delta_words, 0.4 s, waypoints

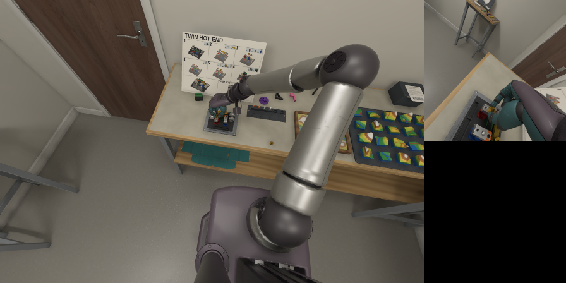R 22 706 518, -3 100 1, -98 -3 20, 4, tips 14 33 124, 16 59 125, 6 45 74, -9 40 66, -21 40 59. Base. Camera 791, 0 88 47, 100 0 0

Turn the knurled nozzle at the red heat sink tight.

R right 0 open 7t496496500i504505500m500500500r500500500l500500500 B500500500
